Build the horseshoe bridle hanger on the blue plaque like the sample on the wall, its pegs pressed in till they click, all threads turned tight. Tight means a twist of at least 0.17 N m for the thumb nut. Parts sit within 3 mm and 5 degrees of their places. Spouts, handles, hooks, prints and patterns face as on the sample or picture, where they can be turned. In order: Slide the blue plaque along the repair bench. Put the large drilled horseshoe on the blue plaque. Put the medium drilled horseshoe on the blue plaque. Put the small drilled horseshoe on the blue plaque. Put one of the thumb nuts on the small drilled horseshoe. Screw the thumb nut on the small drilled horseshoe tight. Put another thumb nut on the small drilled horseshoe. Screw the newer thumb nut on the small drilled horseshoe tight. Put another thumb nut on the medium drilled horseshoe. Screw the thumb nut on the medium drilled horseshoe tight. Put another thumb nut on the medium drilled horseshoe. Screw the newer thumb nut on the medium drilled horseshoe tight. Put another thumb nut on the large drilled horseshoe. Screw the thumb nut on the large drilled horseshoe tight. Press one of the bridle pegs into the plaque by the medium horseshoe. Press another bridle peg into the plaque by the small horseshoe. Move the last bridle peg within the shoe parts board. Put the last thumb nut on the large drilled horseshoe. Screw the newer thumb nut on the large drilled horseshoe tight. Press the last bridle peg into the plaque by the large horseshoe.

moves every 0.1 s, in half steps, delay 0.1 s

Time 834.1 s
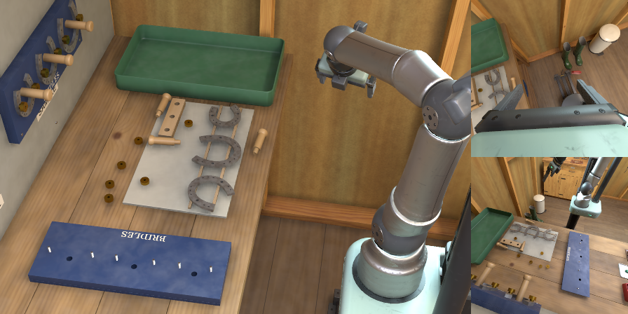C544 R568761587519586548590503458110e592689479

hold
B500497500
B500488500
B500476500
B500464500
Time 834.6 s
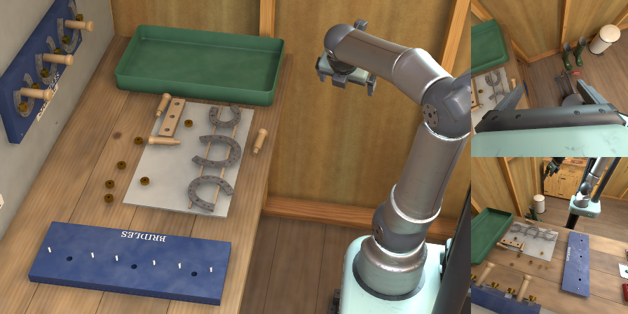C544 R568761592519586548590504458110e593689484

B500454500
B500447500
B500442500
B500438499
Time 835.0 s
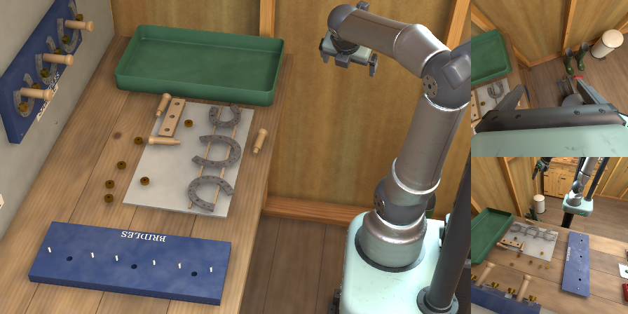C544 R573761614519586548590504458110e598689506

B501436499
B501438500
B500442500
B500448500
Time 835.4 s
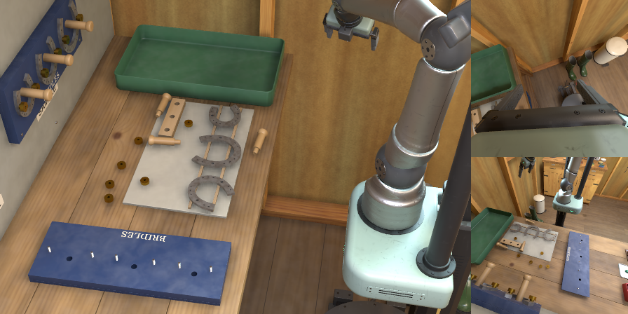C544 R579761645519586548590504457110e603689534

B500455500
B500465500
B500476500
B500488500
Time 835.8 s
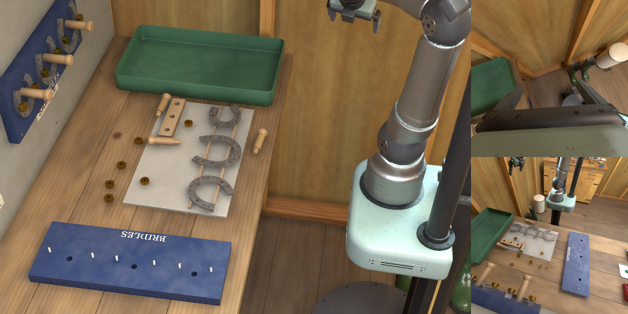C544 R581761659519586547590503457110e606689550

hold
hold
hold
hold
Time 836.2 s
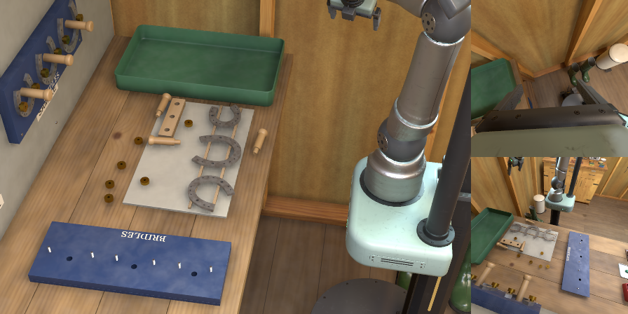C544 R581761659519586548590504457110e606689550

hold
R492502494499504502500
R482506486497508505493
R464512474494516508500
R451518463491524513493
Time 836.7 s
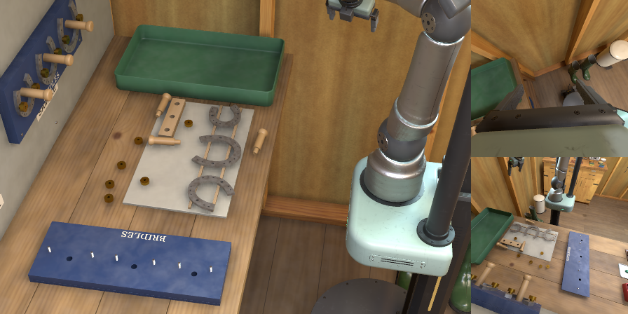C544 R578762656519587545588505453103e605689551

R441522455489528515500
R438522452489530515494
R435522451488532516500
R435522451488532518494
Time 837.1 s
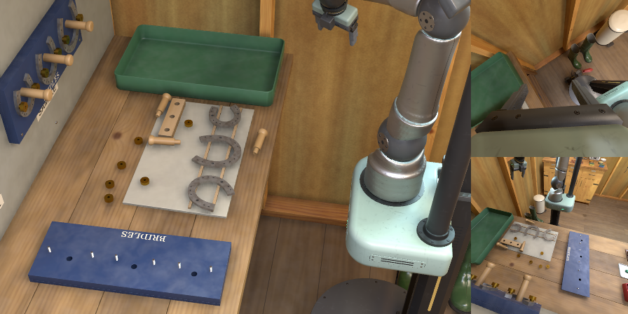C544 R565767646518592534575510434090e603689555

R434522453488530518500
R434522453488530518494
R434522453488530518500
R435522451488532518493
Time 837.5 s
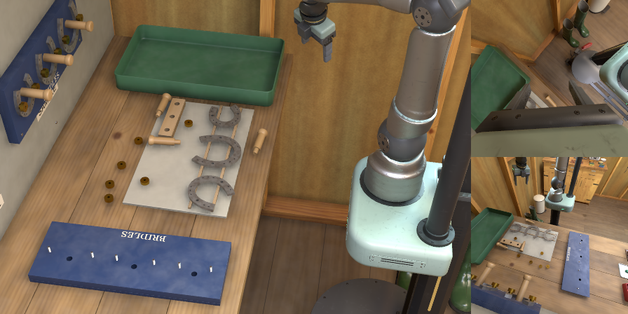C544 R549772634511597521552512416078e601688559

R435522451489532515500
R435522449489532513493
R438522446491534513500
R443522447492534510493
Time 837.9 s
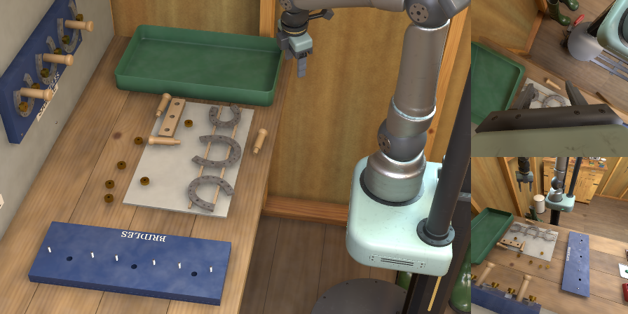C544 R536777624505599512531510405064e598688563

R446522444494534508500
R449522445493536506493
R452524444493538506500
R452522444493536506493
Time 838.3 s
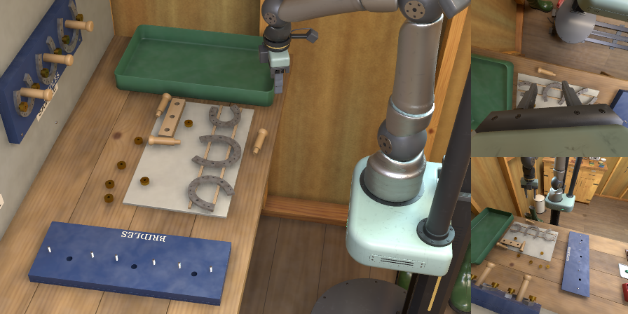C544 R524782611502600506503506400050e595688567

R452522444493536504500
R450522445493536504493
R452524444495536503500
R452522442495536505496
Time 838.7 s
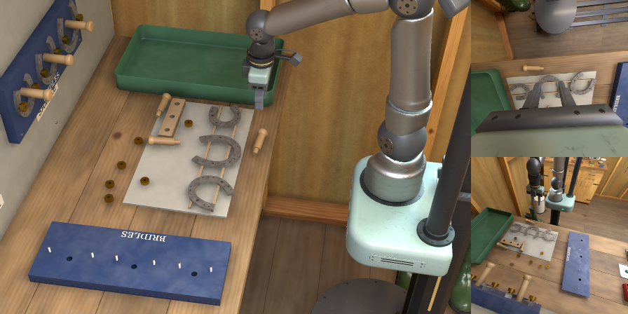C544 R513787599500600501475501403036e589689572

R454522442493536504500
R460522442493538504500
R463524439492538502500e475506521
R467522438490536503500e473508522
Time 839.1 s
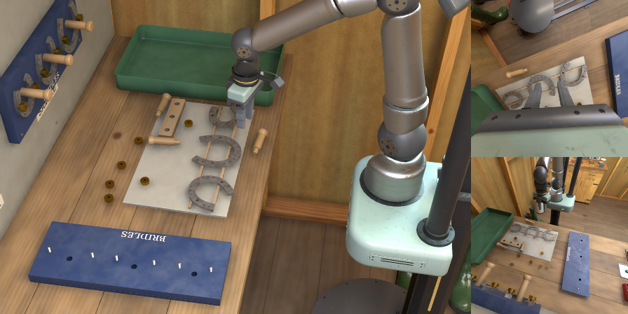C544 R503793583497600496446495416032e583690577

R470522442490536501500
R474522439490536501497
R474522439490536501500
R474522439490536501500
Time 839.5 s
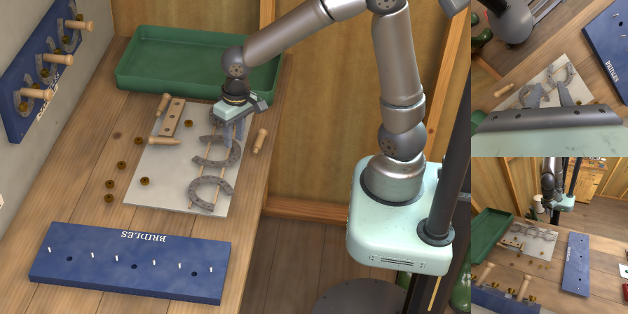C544 R497798570495599489425489435032e577692579

R474522439490536501500
R474522441490536501500
R476522440490534501500
R478522438488534501500
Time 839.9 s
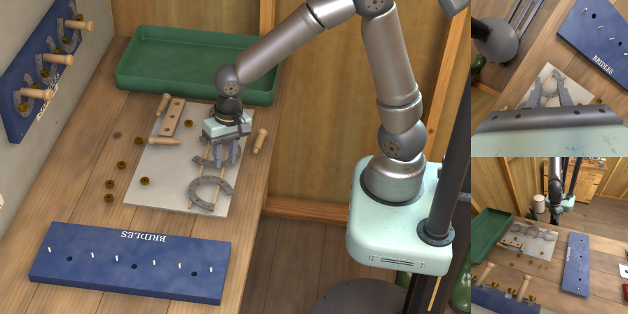C544 R491803556491598484410485459029e570694579

R479520437485534500500
R483520436483532498500
R488520437479532499500
R492518438477530498500
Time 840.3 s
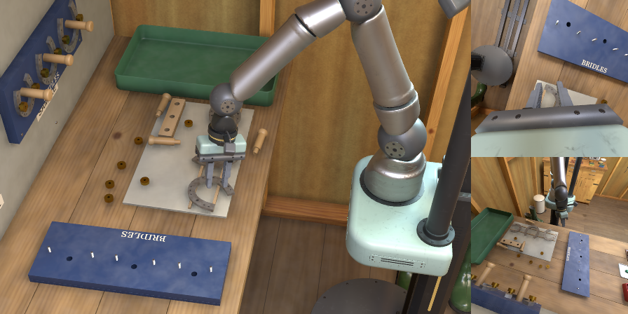C544 R488807543487596475403483482029e564696578

R495518439477528498500e478512512
R496518439477528498500
R497516441475528498500
R495514441475526498500
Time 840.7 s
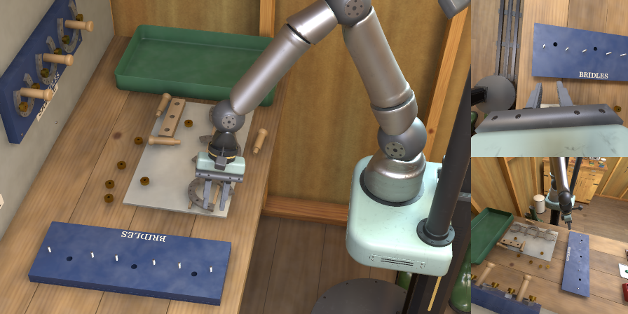C544 R486811530482591462402484508029e559699580

R496516443474526496500
R495516441474526496500
R495516441475528498500
R496516443475528498500
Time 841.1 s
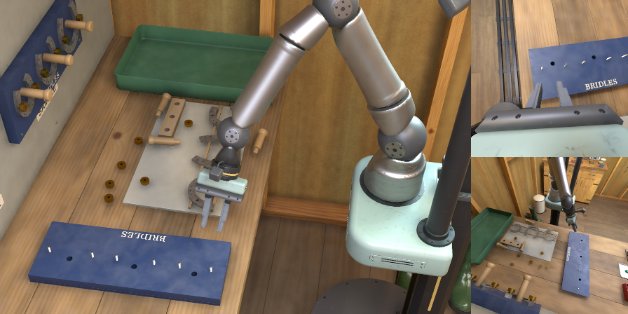C544 R485815516475582449405490531029e551704585

R496518445475526498500
R495520448477524498500
R497520464485516500500
R499518480492508500500
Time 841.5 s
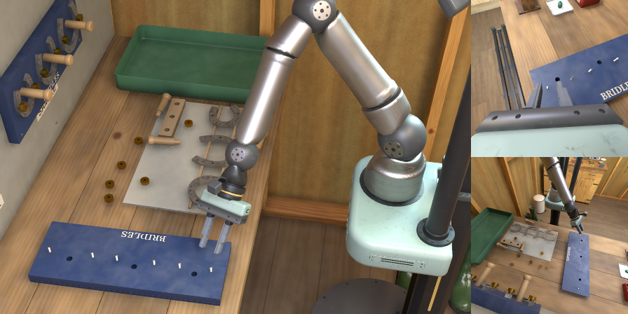C544 R485819505466573441413499549029e541715594

R500512492
R499508498
hold
hold
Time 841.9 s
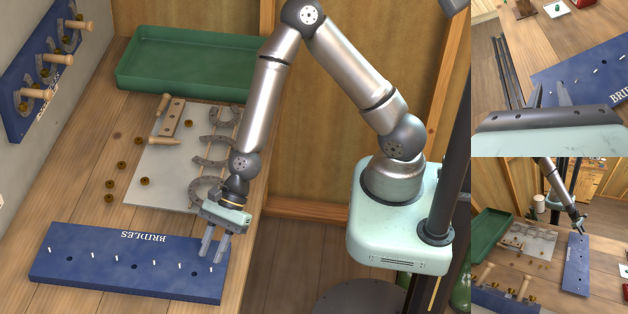C544 R485821503464572440414500551029e538718596

hold
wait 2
R500512500
R500526500
R498536501
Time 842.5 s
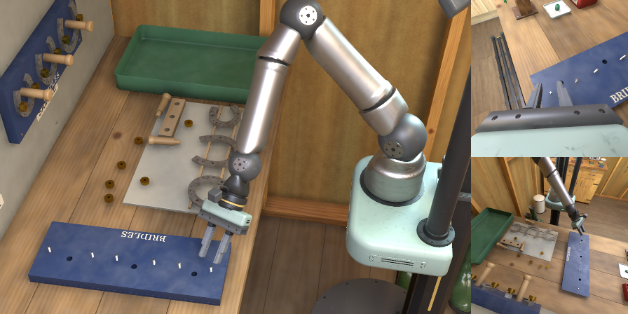C544 R485823503465572440414500551029e536720597

R500540500
R500534500
R500522500
hold
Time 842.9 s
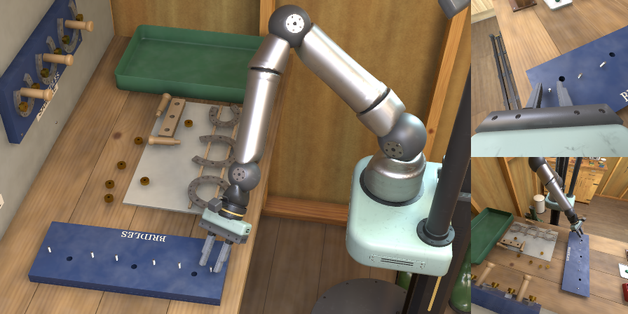C544 R484831503464572440414500551029e531728599

hold
R502500499500500500471
hold
hold
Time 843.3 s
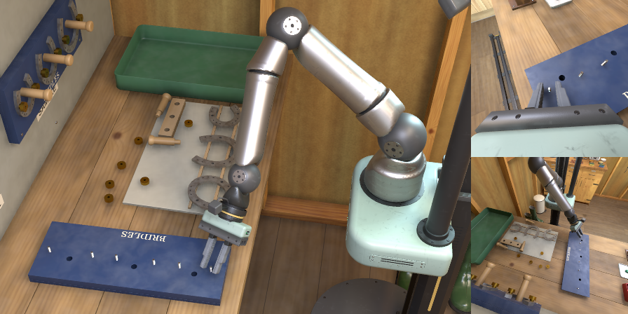C544 R484832503464572440414500551005e531728599

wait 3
R504500501
R510500499
R524500496
R537500492
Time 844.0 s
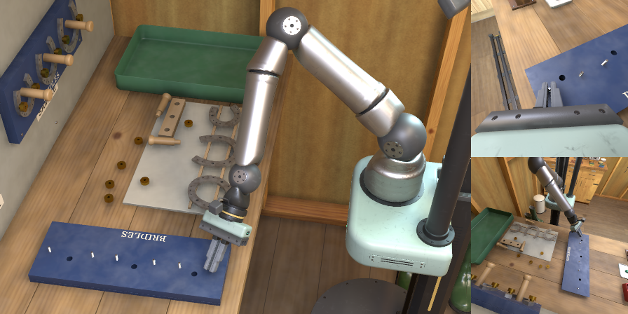C544 R485832503464572440414500552005e531728600

R551500489e503492497
R555498488e505492497
R559496487
R557496489
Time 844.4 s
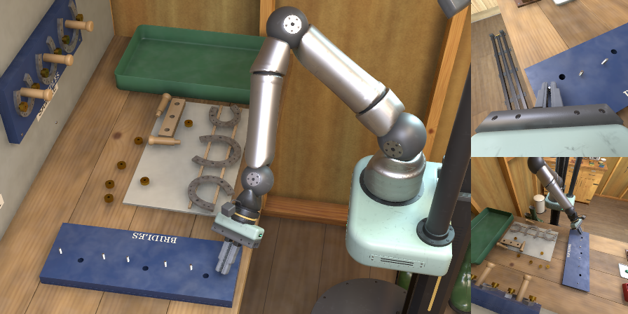C544 R494832501464572441415500552006e531728600

R557496489
R555496488
R549496489
R543496491
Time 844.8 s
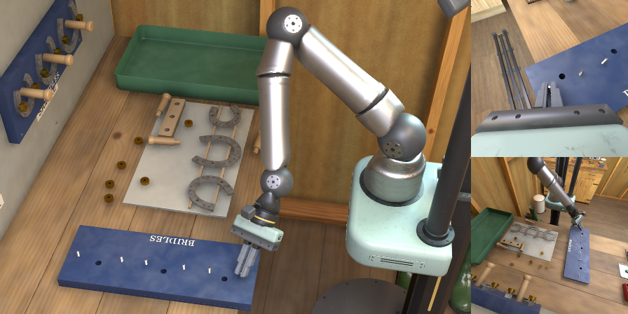C544 R506832499464572441415500552006e531728600

R533496493
R521496494
hold
R506496498
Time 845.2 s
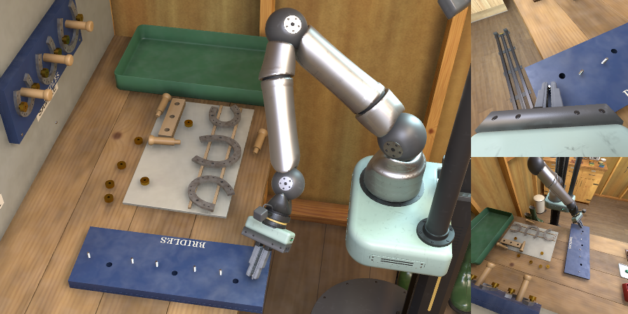C544 R510832498464572441414500552006e530729600

R502496499
hold
hold
R502496499500500500525
hold
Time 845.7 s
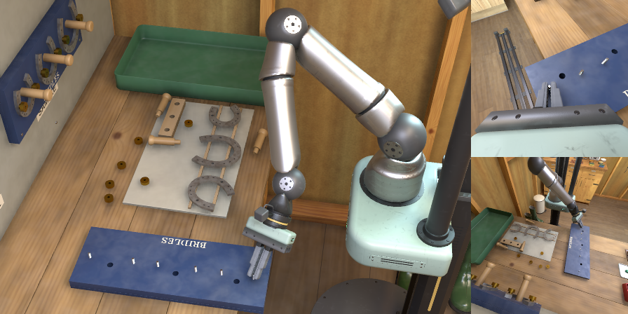C544 R510832498464572441414500551020e530728600

hold
hold
hold
hold
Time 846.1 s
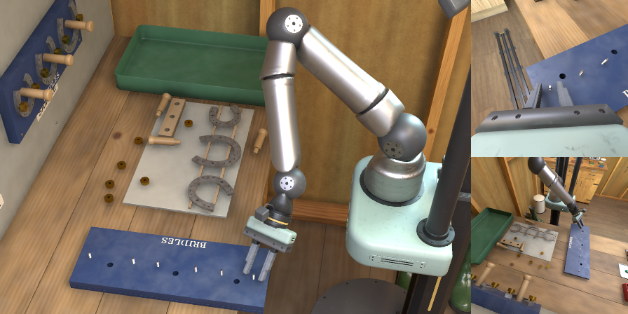C544 R510832498464572441414500551030e531728600

R500488500
R497474505500502500500
R491460521501506498500
R478454543501512498503
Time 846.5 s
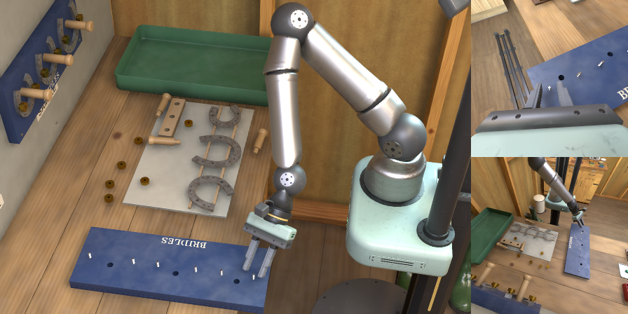C544 R509826500464573442415500553030e537721600

R466470569503522495500
R455492590504528493503
R452500599507530494500
R457500604507532496500
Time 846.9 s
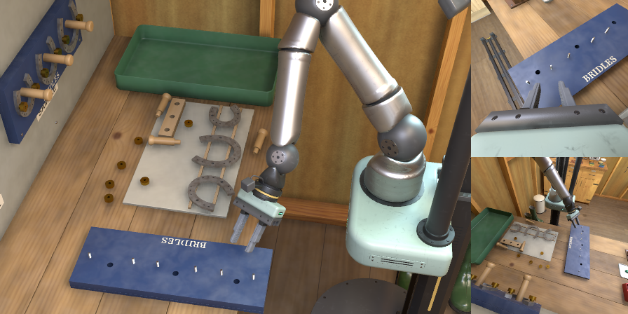C544 R500822519456576452427502569036e550712604

R461500605505532497500
R464500607503532497504
R468502608501534498500
R470502607502534499500
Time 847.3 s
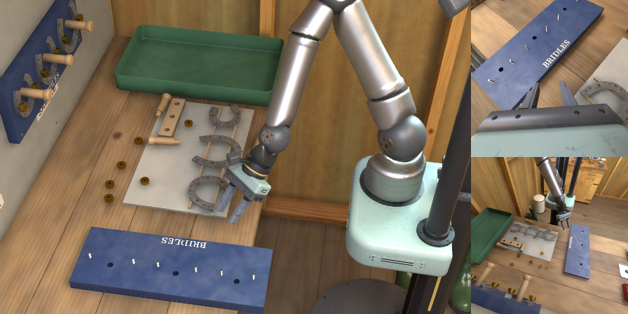C544 R491823546447578468450501586040e560709609

R475500610502532501500
R479500609503532503500
R483500610501534504500
R488500611499534504500
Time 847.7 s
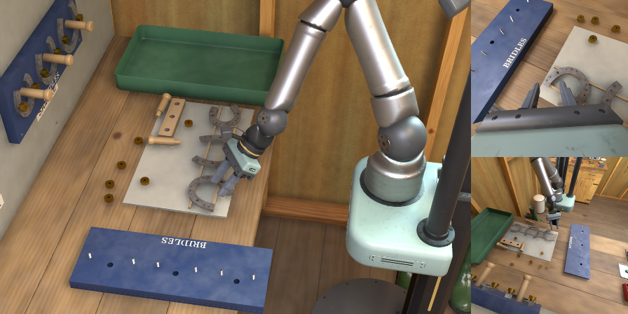C544 R487823567440578481470500595040e568709616

R492498612500532506500
R495500609500530508500
R498508594498528507500
R499518575498522507500e517528541
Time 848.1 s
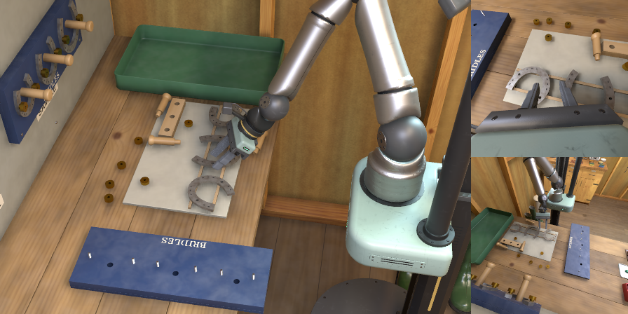C544 R486823591433574495493500600040e577713627

R499524544501512504500e502528532
R500524516501506502500
R499518504
R501508502
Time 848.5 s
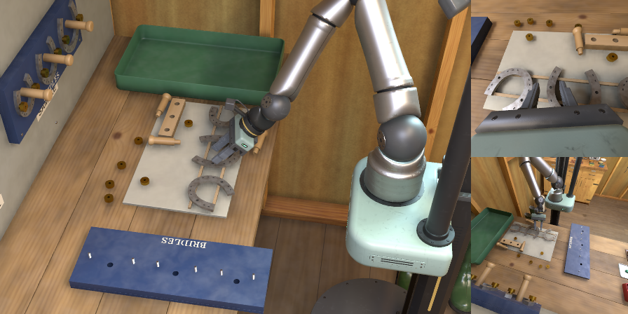C544 R485828597431573499499501600040e577720633

R500502500
hold
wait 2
R500502500
hold
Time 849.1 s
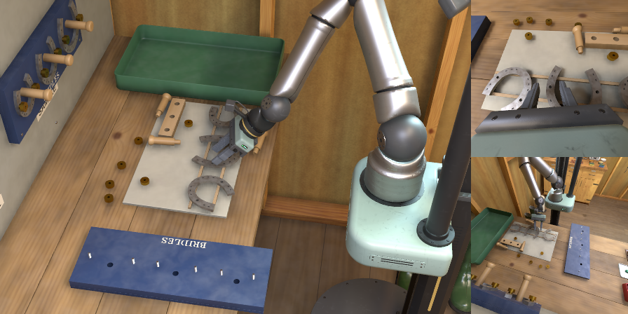C544 R485828597431573499499500600040e576720633

R500500500
hold
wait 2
R500506500
R500514500
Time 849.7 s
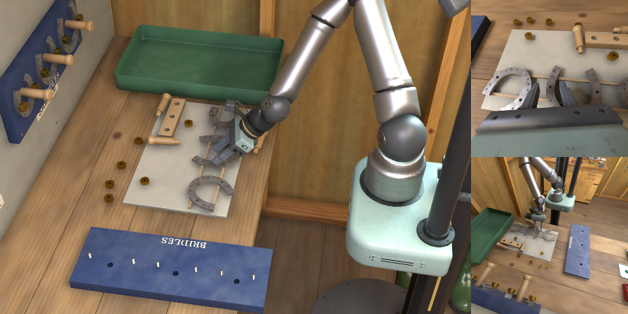C544 R485828597431573499499500600040e576721634

R500522500
R500526500502500499500
R500522500
R500514500
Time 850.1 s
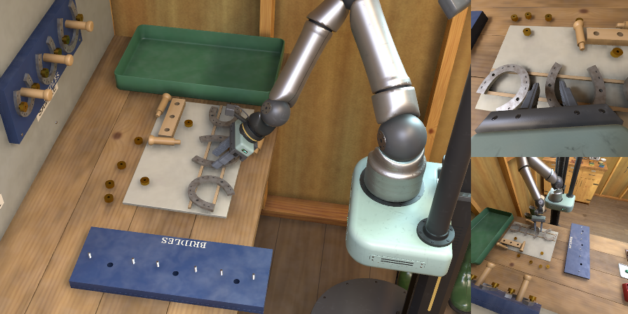C544 R485833597432573500499500600040e573726637

hold
R500502500
R500500500500500500460
hold
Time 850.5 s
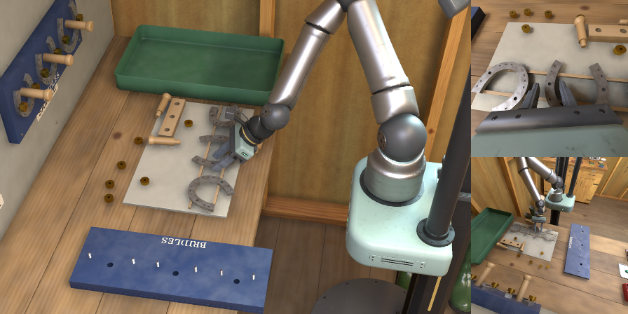C544 R485835597432573500499500600039e573727638

hold
hold
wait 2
R502490499
R499476496
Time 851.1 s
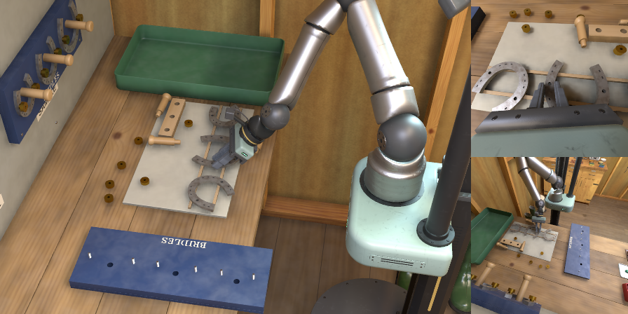C544 R485835597432573500499500600019e574726637

R492458486500494500500
R482448472502484499500
R473460453502474499500
R465480439501468502500
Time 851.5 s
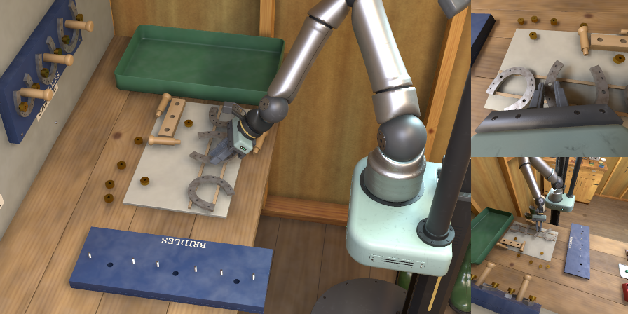C544 R483826592432573494491500600019e574717629

R461494436501466502500
R462498433502464499500
R462496433502464499500
R462496435501466502500
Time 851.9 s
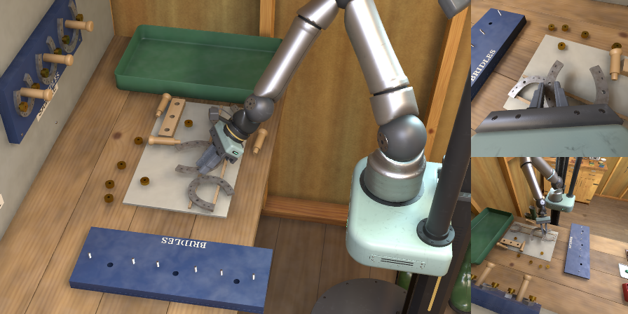C544 R474825577437573476464500593019e564718625

R464498435501466502500
R464498435502464499500
R464496435502466499500
R464496435501466502500
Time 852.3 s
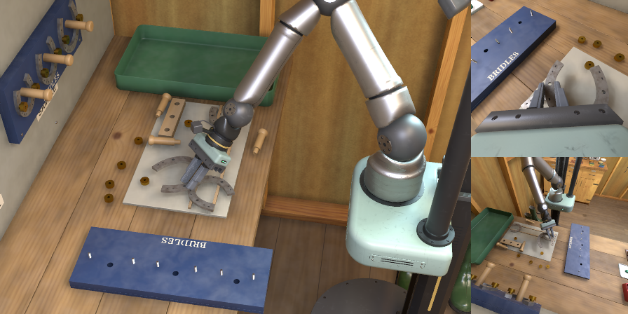C544 R466824562446573459440500580019e553719618

R465498437501466502500
R465498437501466502500
R466496434502466501500
R465496437502466499500
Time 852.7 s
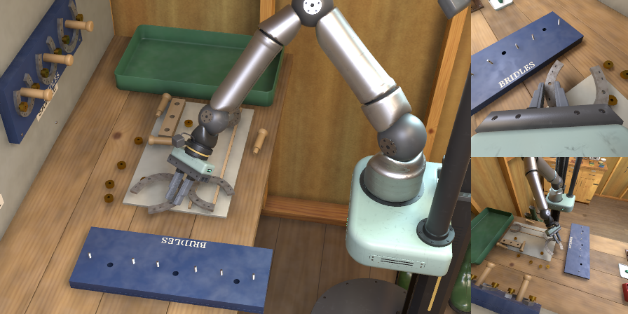C544 R458824547458573446421500561019e542723610

R465496437500466500500e449530470
R465496439501466502500e450536474
R465496439501466502500e451536463
R465498437501466502500e450540457
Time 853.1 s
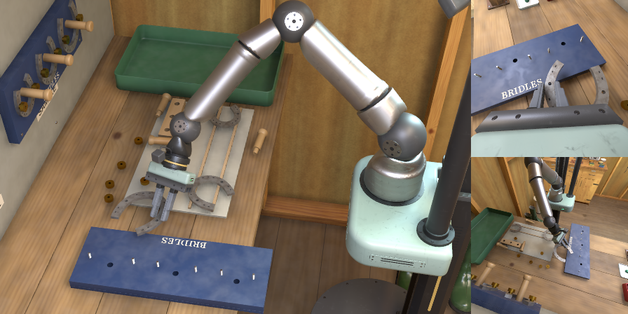C544 R450824533475573437407501537019e530730602

R465498439501466502500e450544457
R466496441499466502500e451548453
R469496444499468502500e456548451
R473498451501472502500
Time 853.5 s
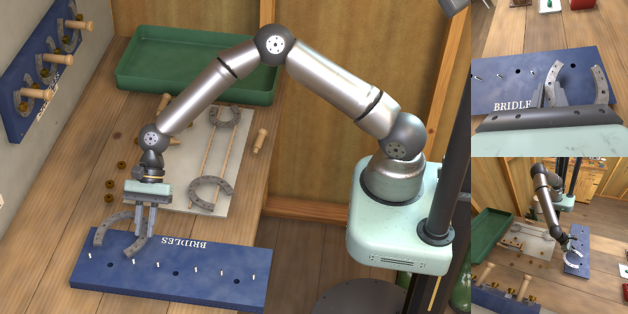C544 R442823518495573432400501508019e519741591

R480498464501480504500
R488498478501490502500
R494498491499496502500
R497502497
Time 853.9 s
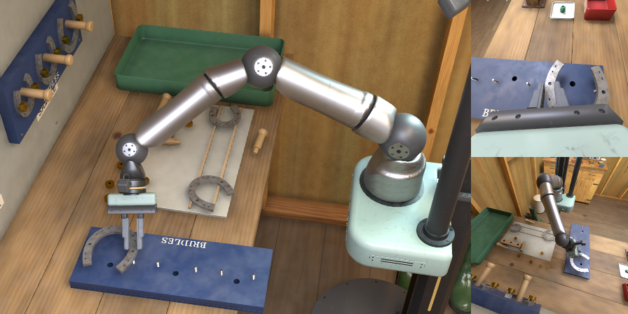C544 R439823512502573432400500498019e515746585

hold
R500498500500500500500
hold
hold
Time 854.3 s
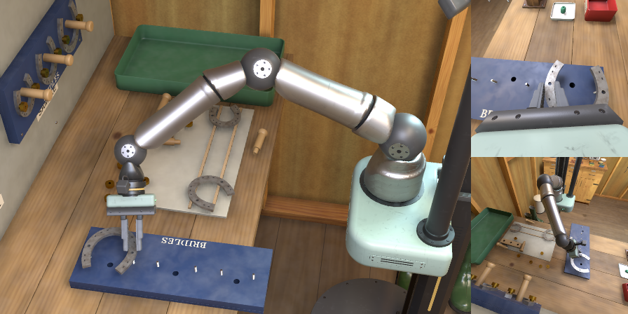C544 R439824512502573432400500497019e515747585

hold
R501506502501496502500
R499512502499492504500
R498514501499494504500
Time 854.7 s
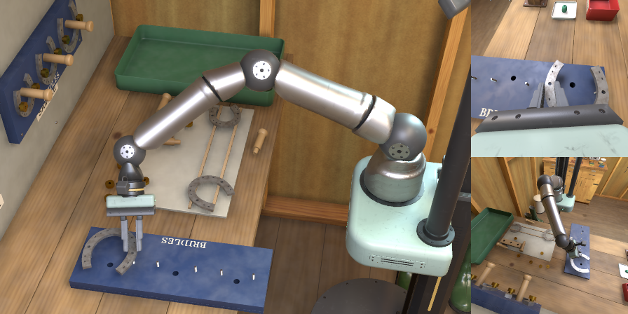C544 R439826512503573432400499494019e514748585

R500510500501496504500
R500508500
R500508500
R500512500
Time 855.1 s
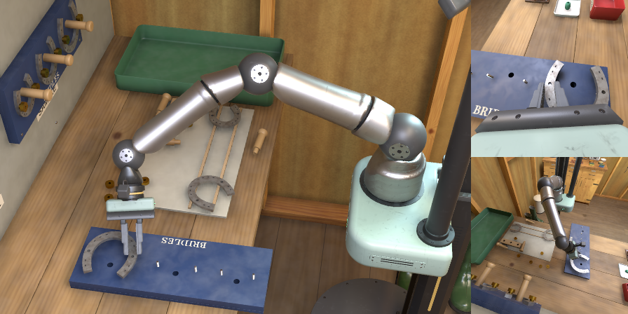C544 R439828512504573432400498492019e513750585

R500514500
R499516502
R501514502
hold
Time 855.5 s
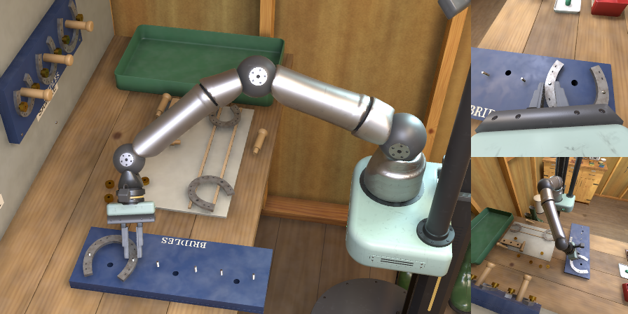C544 R439832512504573432400498492019e513752585

hold
R500502500499500498517
hold
hold
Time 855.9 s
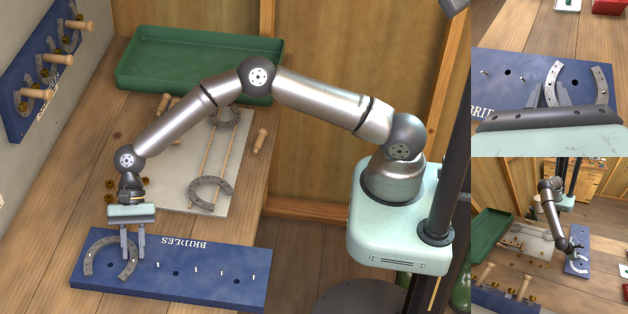C544 R439832512504573432400498492036e513752585

hold
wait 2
R501488502
R503476505
R515468527
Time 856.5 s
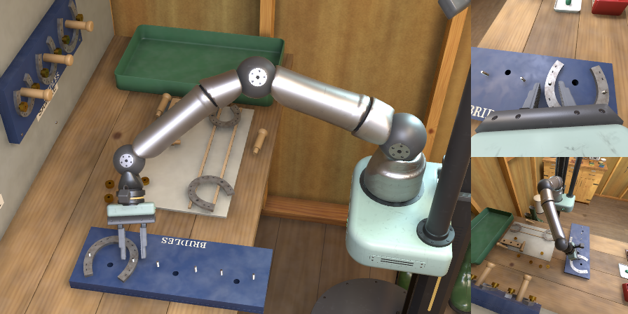C544 R439830512504573432400498492036e513750585

R528470553500502500503
R540480574e535460563
R549492584e539466570
R550500590499502498500e542470567
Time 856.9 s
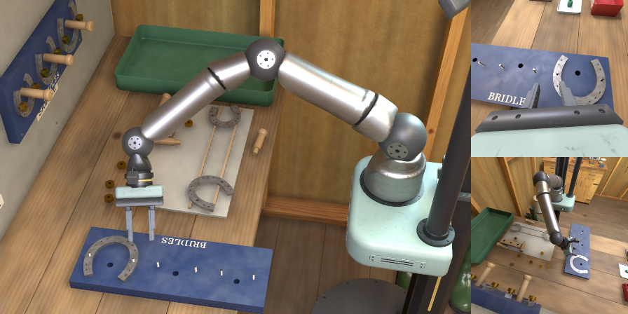C544 R447825528503573432400498494039e521742598

R550500590e545472563
R551500592e548474558
R551500592501502498500e550478555
R550500590
